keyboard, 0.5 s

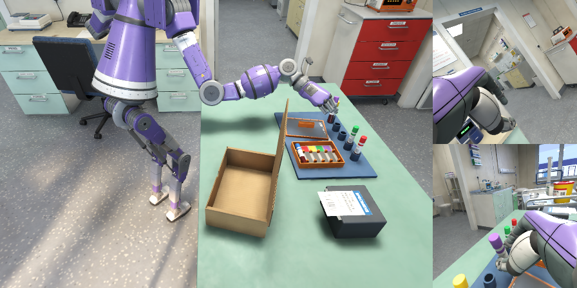R 426 511 788, 70 71 -3, 18 -22 -96, 4, tips 15 31 124, 16 57 125, 6 44 70, -10 40 62. L -265 383 1672, 32 82 48, -45 57 -69, 16, tips 15 -25 124, 15 -68 125, 6 -43 75, -10 -40 66. Base. Camera 626, 0 65 76, 100 0 0

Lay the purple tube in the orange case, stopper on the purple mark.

R> a19 f24 s77 k38 q22 j21 x4 middle 0 0 -3 ring 0 1 -3
